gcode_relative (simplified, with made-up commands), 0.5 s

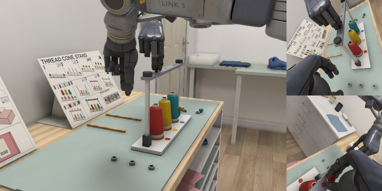R 422 196 256, 0 0 -100, -40 92 0, 10, tips 14 33 125, 24 57 126, 6 58 125, -10 43 56, -22 42 51. L 419 395 227, 0 1 -100, -51 86 0, 35, tips 15 -22 124, 24 -72 126, 6 -72 125, -10 -41 66, -21 -39 59. Base. Camera 117 961 372, 40 -88 -25, -91 -42 0

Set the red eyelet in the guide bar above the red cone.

T1 G91 G1 X-0.4 Y0.4 Z-7.1 A0.0 B0.0 C0.0 S0.0
T2 G91 G1 X0.0 Y0.0 Z0.0 A0.0 B0.0 C0.0 S35.0
